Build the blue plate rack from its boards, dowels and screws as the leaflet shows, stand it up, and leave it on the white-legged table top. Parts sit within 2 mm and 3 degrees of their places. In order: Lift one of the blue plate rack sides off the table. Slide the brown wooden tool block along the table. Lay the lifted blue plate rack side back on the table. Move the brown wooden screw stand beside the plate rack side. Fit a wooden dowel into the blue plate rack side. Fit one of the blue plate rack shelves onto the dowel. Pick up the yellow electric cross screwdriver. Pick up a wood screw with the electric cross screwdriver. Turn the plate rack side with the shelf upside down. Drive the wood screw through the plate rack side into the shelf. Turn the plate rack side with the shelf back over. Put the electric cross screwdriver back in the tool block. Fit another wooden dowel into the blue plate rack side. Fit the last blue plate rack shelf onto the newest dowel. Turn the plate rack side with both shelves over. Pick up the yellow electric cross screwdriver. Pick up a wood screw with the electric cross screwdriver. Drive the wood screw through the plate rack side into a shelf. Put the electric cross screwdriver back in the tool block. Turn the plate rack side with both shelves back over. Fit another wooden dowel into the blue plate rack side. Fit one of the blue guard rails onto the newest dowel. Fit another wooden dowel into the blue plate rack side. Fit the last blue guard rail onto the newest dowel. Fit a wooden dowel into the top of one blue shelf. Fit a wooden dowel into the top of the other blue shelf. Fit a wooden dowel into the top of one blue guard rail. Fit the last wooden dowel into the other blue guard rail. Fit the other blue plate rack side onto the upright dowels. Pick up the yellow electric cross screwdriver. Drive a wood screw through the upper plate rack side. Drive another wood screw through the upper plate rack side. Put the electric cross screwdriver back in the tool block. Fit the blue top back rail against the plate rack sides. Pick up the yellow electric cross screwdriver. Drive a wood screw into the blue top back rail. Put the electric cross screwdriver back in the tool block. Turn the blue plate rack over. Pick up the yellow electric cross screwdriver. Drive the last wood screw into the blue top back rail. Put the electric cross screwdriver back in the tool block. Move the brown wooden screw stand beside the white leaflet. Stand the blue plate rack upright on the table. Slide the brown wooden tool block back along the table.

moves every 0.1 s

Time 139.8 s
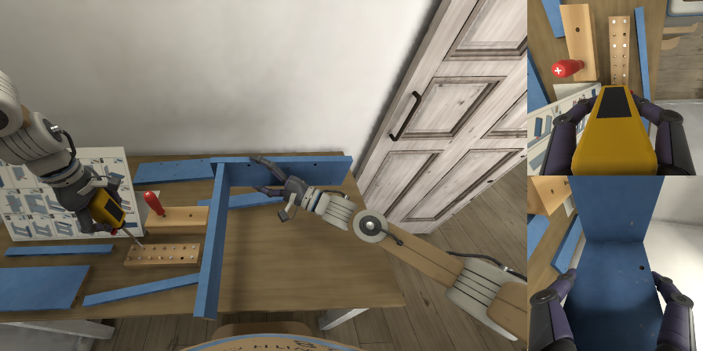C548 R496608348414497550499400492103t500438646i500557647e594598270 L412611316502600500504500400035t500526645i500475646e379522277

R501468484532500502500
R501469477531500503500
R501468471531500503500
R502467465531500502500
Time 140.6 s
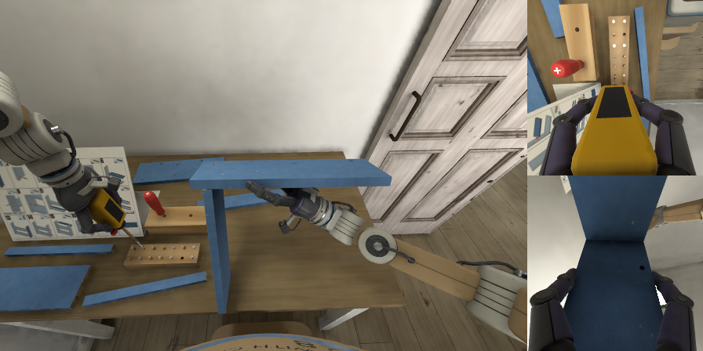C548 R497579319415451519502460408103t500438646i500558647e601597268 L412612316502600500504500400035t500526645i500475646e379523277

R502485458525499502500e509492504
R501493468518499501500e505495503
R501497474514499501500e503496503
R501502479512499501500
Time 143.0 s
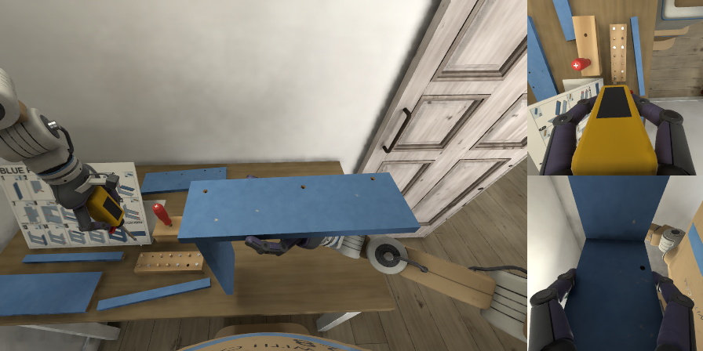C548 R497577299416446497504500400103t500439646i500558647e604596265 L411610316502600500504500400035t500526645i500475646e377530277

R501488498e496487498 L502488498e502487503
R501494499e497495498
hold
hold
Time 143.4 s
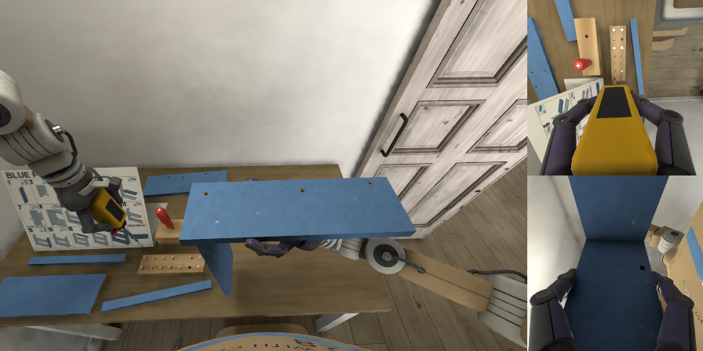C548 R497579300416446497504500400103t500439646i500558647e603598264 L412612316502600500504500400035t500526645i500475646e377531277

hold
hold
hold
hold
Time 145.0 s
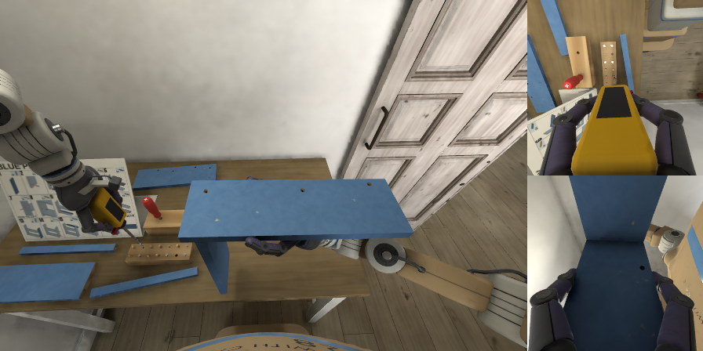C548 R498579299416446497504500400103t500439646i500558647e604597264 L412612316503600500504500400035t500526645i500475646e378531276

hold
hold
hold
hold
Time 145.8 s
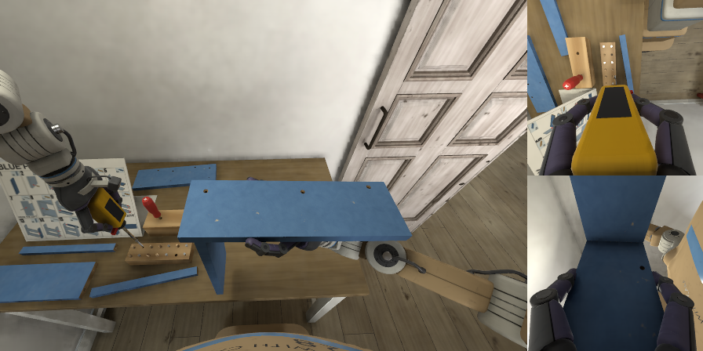C548 R497578299416446497504500400103t500439646i500558647e603597264 L412612316502600500504500400035t500526645i500475646e377531277

hold
hold
hold
hold
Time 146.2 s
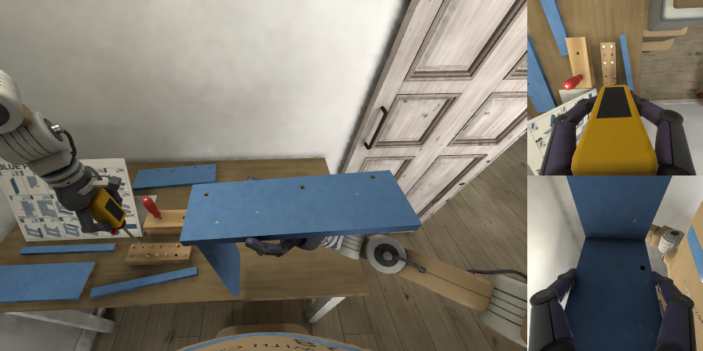C548 R497578300416446497504500400103t500439646i500558647e603597264 L412612316502600500504500400035t500526645i500475646e377531277

hold
hold
hold
hold
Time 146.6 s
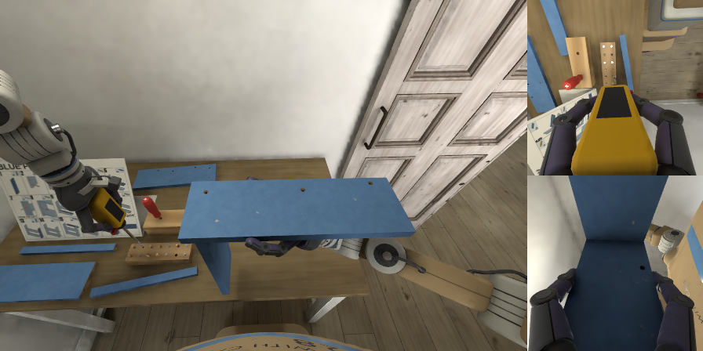C548 R497578300416446497504500400103t500439646i500558647e603597264 L412612316502600500504500400035t500526645i500475646e377531277

hold
R493510503
R485525509
R477537514
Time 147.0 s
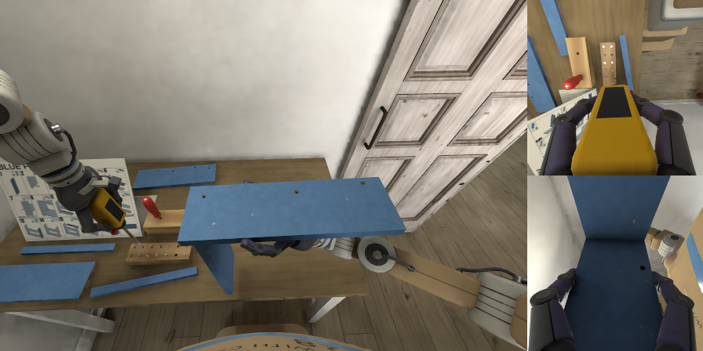C548 R494584302416446497504500400103t500439646i500558647e598599266 L412611316502600500504500400035t500526645i500475646e377531277

R475540516
R477537514
R482528510
R490515505
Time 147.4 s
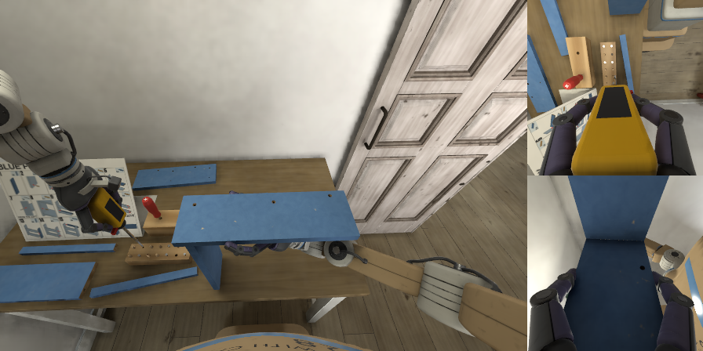C548 R485601308416446496504500400103t500439646i500558647e581601271 L412612316502600500504500400035t500526645i500475646e377531277

hold
R501497499
hold
hold
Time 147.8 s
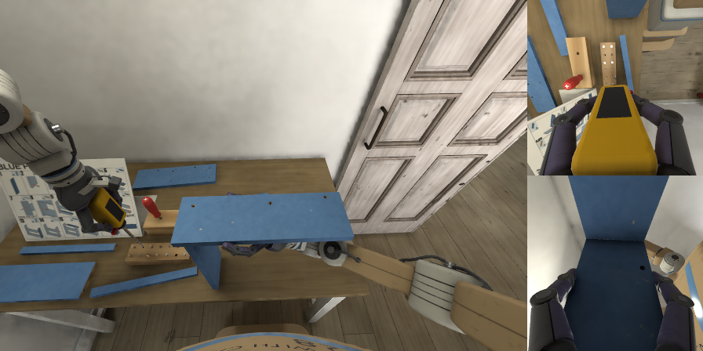C548 R484603309416446497504500400103t500439646i500558647e579601272 L412611316502600500504500400035t500526645i500475646e377531277

hold
hold
hold
hold
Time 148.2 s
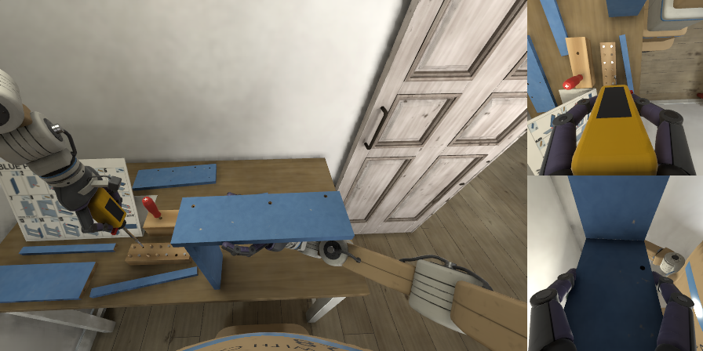C548 R484603309416446497504500400103t500439646i500558647e579601272 L412612316502600500504500400035t500526645i500475646e377531277

hold
hold
R500502498500500501500
R500506498501500502500
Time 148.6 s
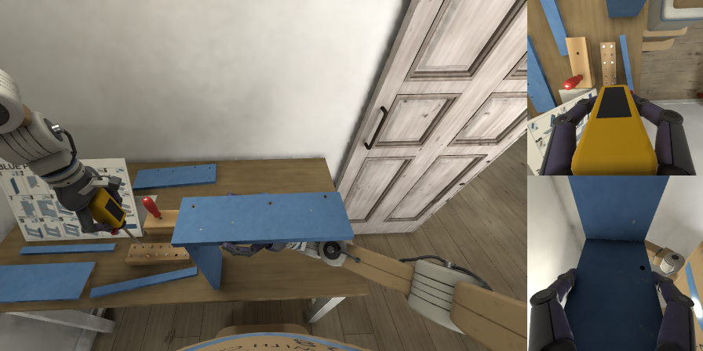C548 R484603309416446497504500400103t500439646i500558647e578601271 L412612316502600500504500400035t500526645i500475646e377531277

R500507499
R500505499
R501502498
R501499498
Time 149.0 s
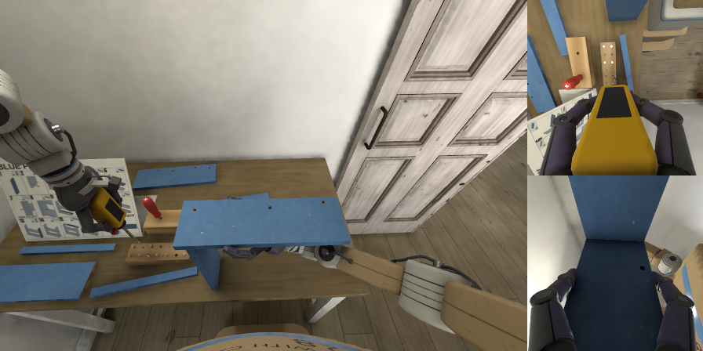C548 R484607309417445496504501400103t500439646i500558647e574601272 L412612316502600500504500400035t500526645i500475646e377531277

hold
hold
L511485499500508500500e506489505
L521471499500517500500e512475508
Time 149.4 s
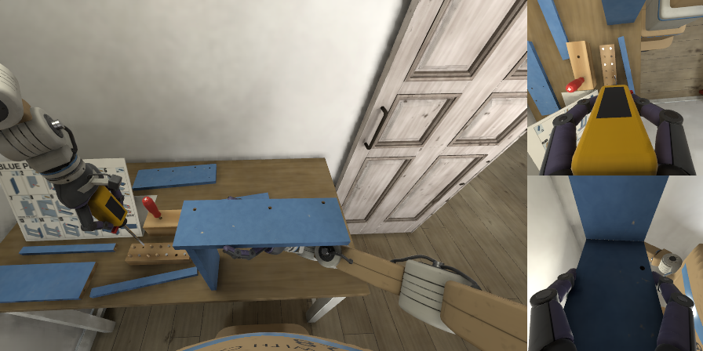C548 R484607309417445496504500400103t500439646i500558647e575601272 L413610316503600500499500400035t500526645i500475646e378529278

L527459498500522501500e518461508
L529452498500524501500e523454506
L529448499500524500500e526450501
L527448499500523500500e528450496
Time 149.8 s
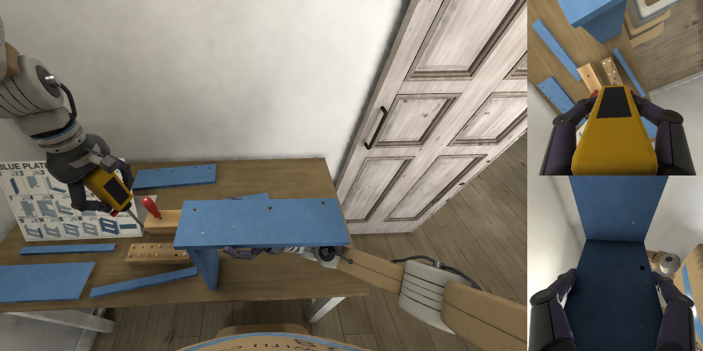C548 R484607309417445496504500400103t500439646i500558647e574601272 L426588316502600500461501408035t500526645i500475646e386511279

L526446499500523500500e532449492
L526447499500523500500e535452489
L528447499500524500500e538457487
L530447499500525500500e541462486
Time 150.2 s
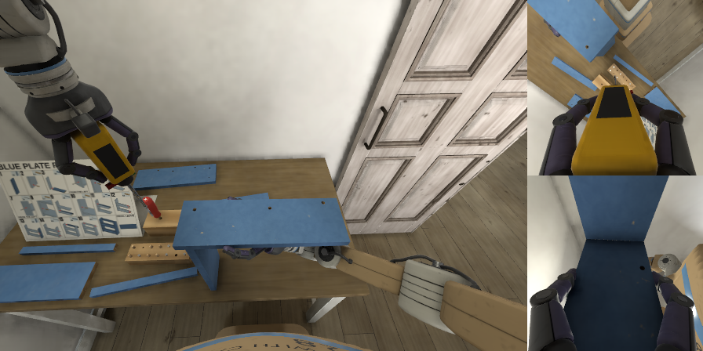C548 R484607309417445496504500400103t500439646i500558647e574601272 L437566316501600500432500427035t500526645i500475646e400490274

L532451499500527500500e542470489
L535455499500530500500e544476492
L542471498499536500500e544484497
L545491497499539500500e538495505
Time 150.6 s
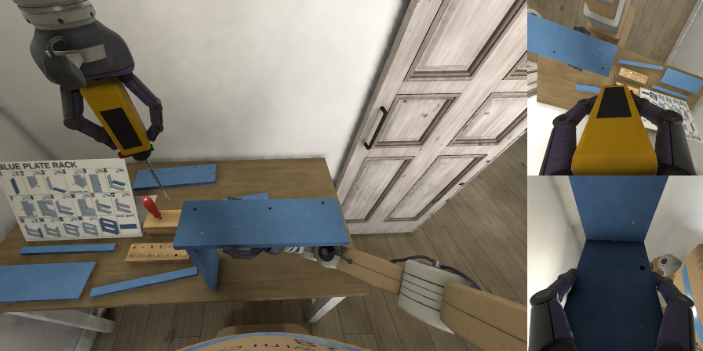C548 R484607309417445496504500400103t500439646i500558647e574601272 L453552316500600499405500468035t500526645i500475646e418479270

L537509498500533500500
L525520498500522499500
L512515498500511499500
hold
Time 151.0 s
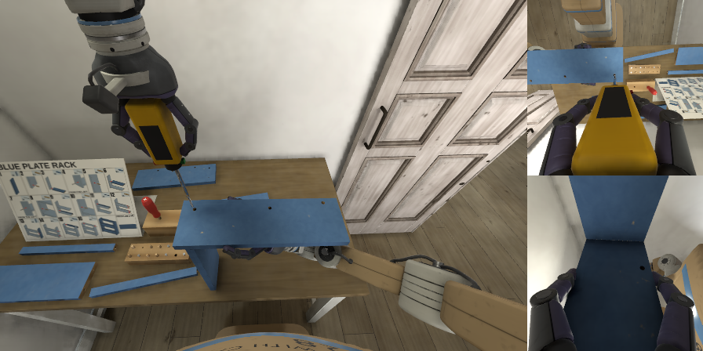C548 R484607309417445496504500400103t500439646i500558647e574601272 L462558316499600498400499496035t500526645i500475646e424481274

hold
L500498497
hold
hold
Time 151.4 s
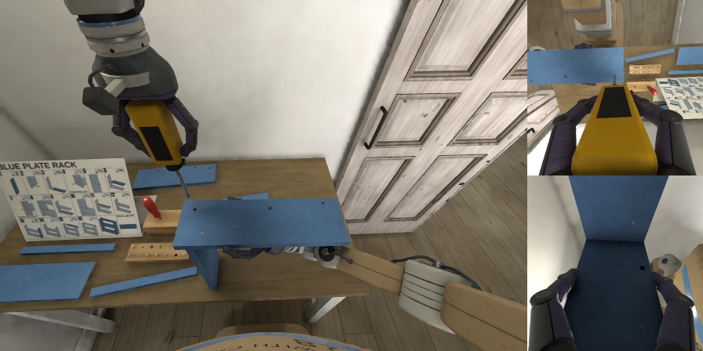C548 R484607309417445496504500400103t500439646i500558647e574601272 L462558316500600498400500496035t500526645i500475646e424481274

L500501499500500500500
L499504499
L500503499
Lt500464483i500552465
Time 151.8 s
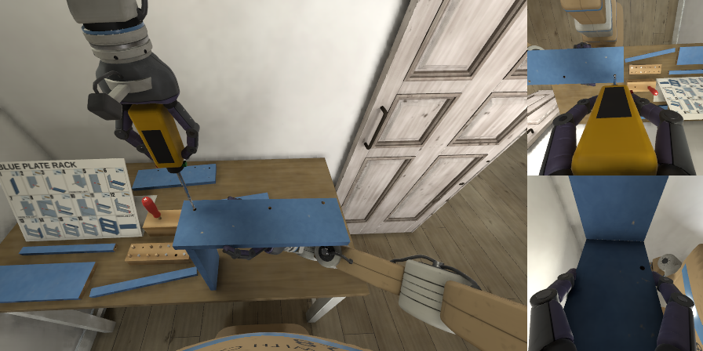C548 R484607309417445496504500400103t500439646i500558647e574601272 L462560316500600498400500496035t500526645i500475646e424482275

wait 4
L499498498
hold
hold
hold
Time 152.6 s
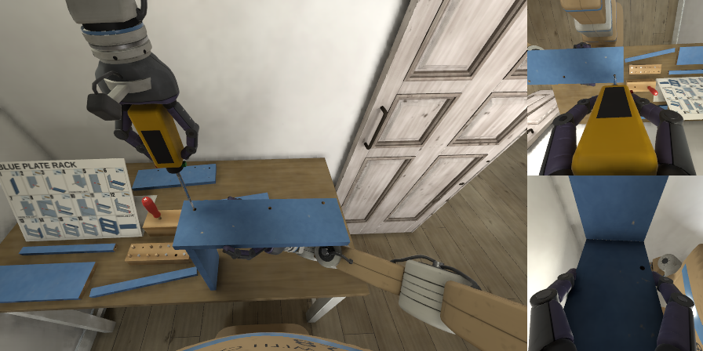C548 R484607309417445496504500400103t500439646i500558647e574601272 L462560316500600498400500496035t500526645i500475646e423482275

hold
hold
L500501498
L500504498
L500505498
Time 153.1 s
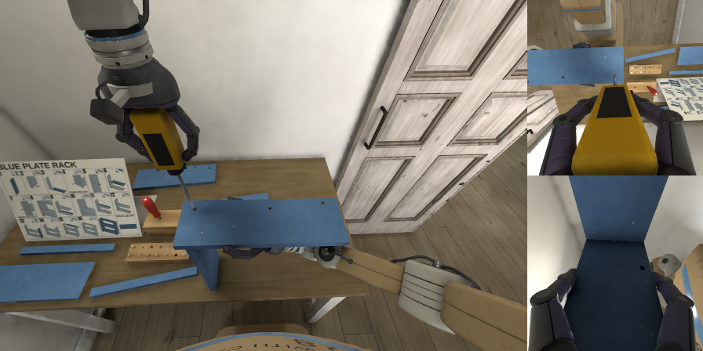C548 R484607309417445496504500400103t500439646i500558647e574601272 L462561316500600498400500496035t500526645i500475646e423483275

L501505498499500500500
L501506498
L500506498
L500505498
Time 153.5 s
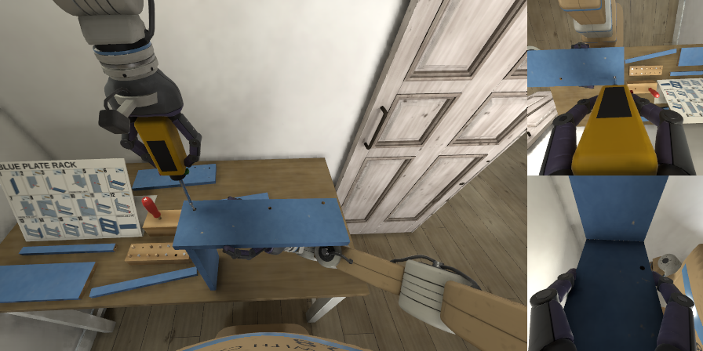C548 R484607309417445496504500400103t500439646i500558647e574601272 L462565316500600497400500496035t500526645i500475646e422484277

L500505498
L500504498
L500506498
L500508498
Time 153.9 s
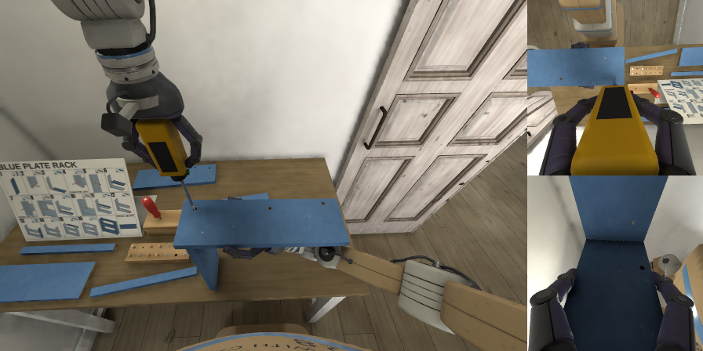C548 R484607309417445497504500400103t500438646i500558647e573601272 L462565316500600497400500496034t500526645i500475645e422485278

L499509499t500462481i500551469
L499509499
hold
hold
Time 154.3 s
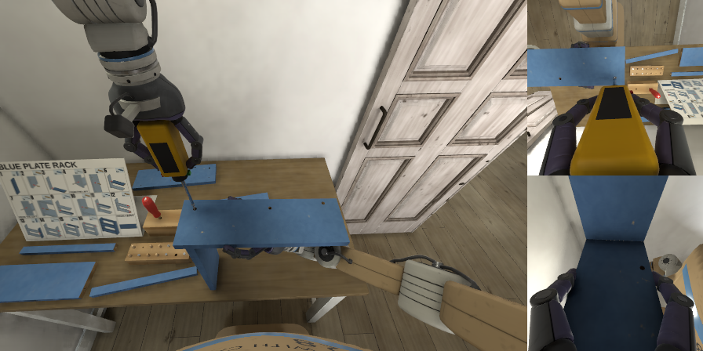C548 R484607309417445497504500400103t500439646i500558647e573601272 L462566317500600497400500495035t500526645i500474646e422485279

hold
hold
hold
L498509498
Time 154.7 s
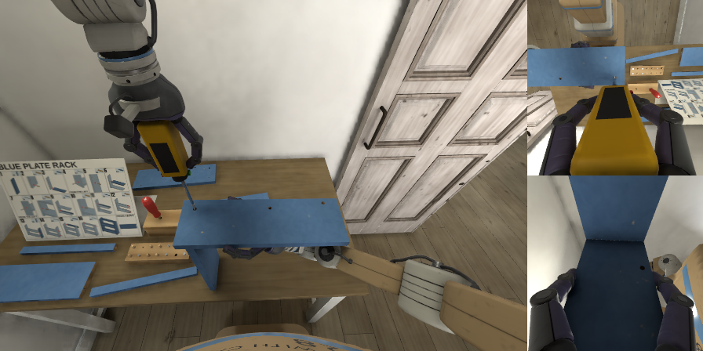C548 R484607309417445497504500400103t500439646i500558647e573601272 L462566317500600498400500495034t500526645i500475646e422485279

L497511498
L497511498
Rt500547495i500436484
hold
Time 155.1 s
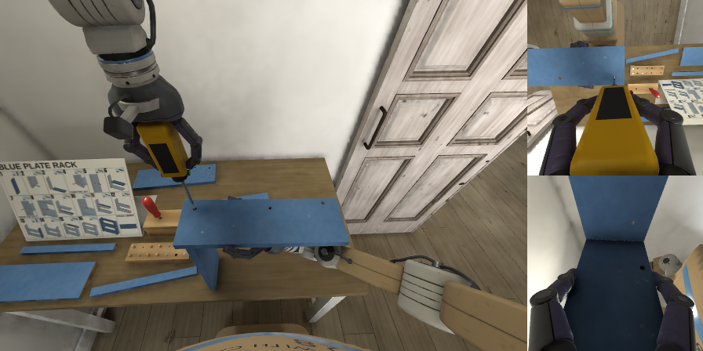C548 R484607309417445497504500400103t500439646i500558647e573601273 L462567317501600498400501495034t500525645i500474646e421486279

L498511498500501501500
hold
hold
L498511498
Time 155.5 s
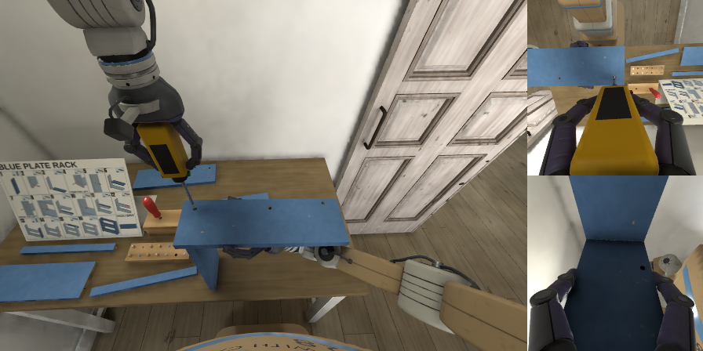C548 R484607309417445497504500400102t500439646i500558647e573601272 L462567317501600498400501495034t500525645i500474646e421486279

hold
hold
hold
L498510498
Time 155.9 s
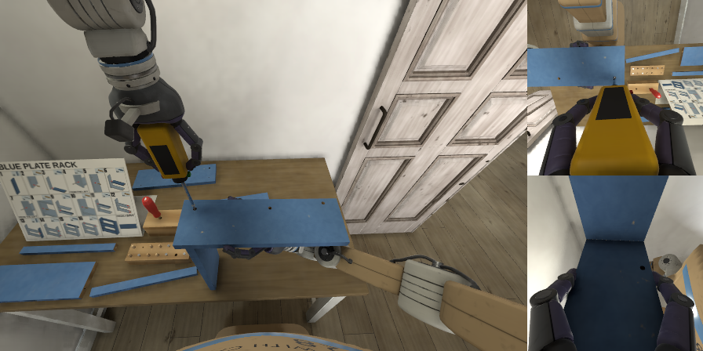C548 R484607309417445497504500400102t500439646i500558647e573601272 L462567317501600498400501495034t500525645i500474646e421486279

L498510498
L498510498
L498510498
L498510498
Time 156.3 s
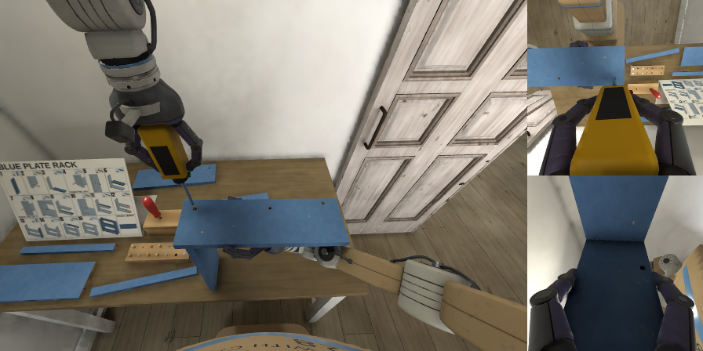C548 R484607309417445497504500400102t500439646i500558647e573601272 L462568317501600498400501495034t500525645i500474646e420486280

L498510498
L498510498
L498510498
L498510498
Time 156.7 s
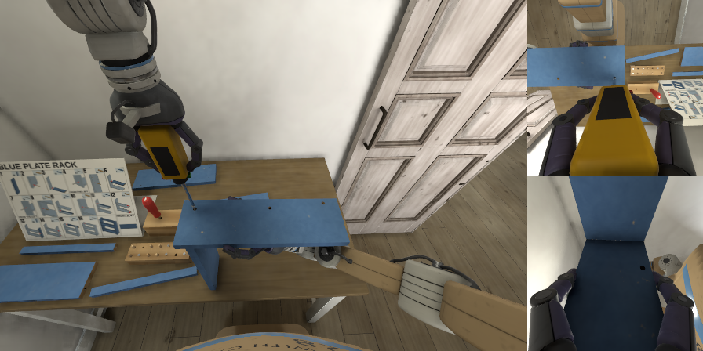C548 R484607309417445497504500400102t500439646i500558647e573601272 L462568317501600498400501495034t500525645i500474646e420486280

L498510498
L498510498
L498510498
L498510498
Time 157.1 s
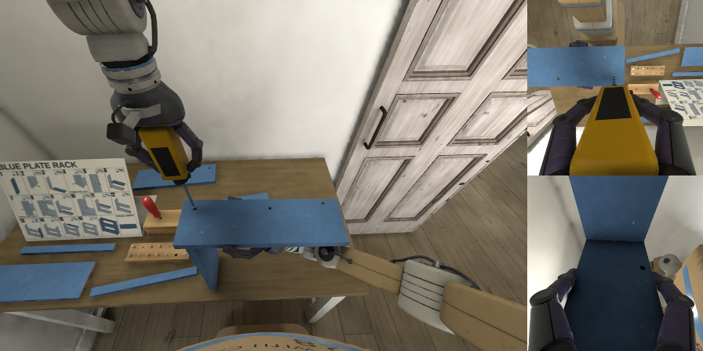C548 R484607309417445497504500400102t500439646i500558647e573601272 L462569317501600498400501495034t500525645i500474646e420486280

hold
L499508498
L500505498
hold
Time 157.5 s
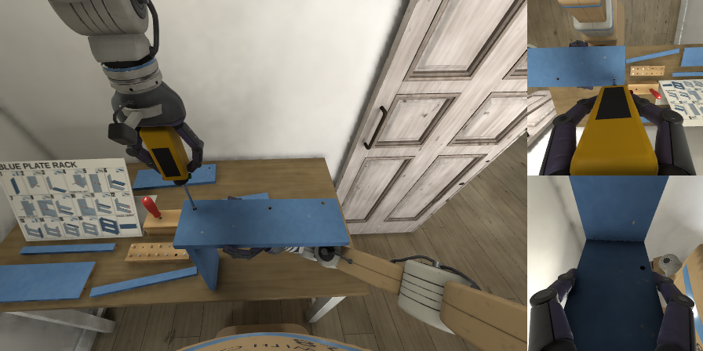C548 R484607309417445497504500400102t500439646i500558647e573601272 L462569317501600498400500495035t500526645i500475646e421486280

hold
hold
hold
hold
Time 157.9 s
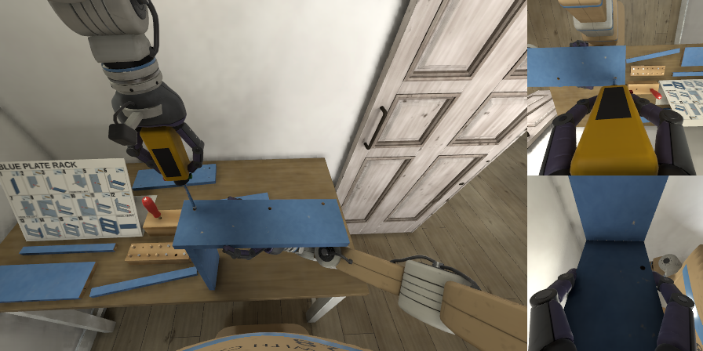C548 R484607309417445497504500400102t500439646i500558646e573601272 L462569316501600498400501495035t500525645i500474646e421486280

hold
hold
hold
hold
